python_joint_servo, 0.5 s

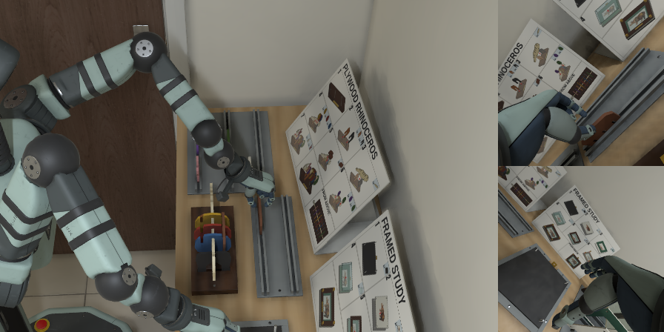R joints 156 -14 -45 126 -45 -4 -11, 455 -308 258, 0 0 -100, 100 0 0, 81, tips 13 -10 103, 18 89 104, 3 90 105, -11 90 102. L joints 112 22 49 94 44 17 -19, 591 129 91, 1 0 -100, -100 0 -1, 9, tips 12 -24 105, 13 -55 106, 6 -37 63, -8 -33 55. Torso joints 727. Base. Camera 473 -968 1522, 5 65 -76, 100 -7 1
right.servo_j([2.721, -0.250, -0.782, 2.196, -0.781, -0.064, -0.200])
right.gripper.move(0.081)
right.move_thumb(0.013, -0.010, 0.103)
right.move_index(0.018, 0.089, 0.104)
right.move_middle(0.003, 0.090, 0.105)
right.move_ring(-0.011, 0.090, 0.102)
left.servo_j([1.955, 0.377, 0.860, 1.636, 0.770, 0.297, -0.339])
left.gripper.move(0.009)
left.move_thumb(0.012, -0.024, 0.105)
left.move_index(0.013, -0.055, 0.106)
left.move_middle(0.006, -0.037, 0.063)
left.move_ring(-0.008, -0.033, 0.055)
torso.move(0.727)
base.move(0.000, 0.000, 0.000)

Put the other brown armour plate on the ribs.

left.servo_j([1.918, 0.365, 0.845, 1.619, 0.736, 0.317, -0.352])
left.move_index(0.013, -0.054, 0.106)
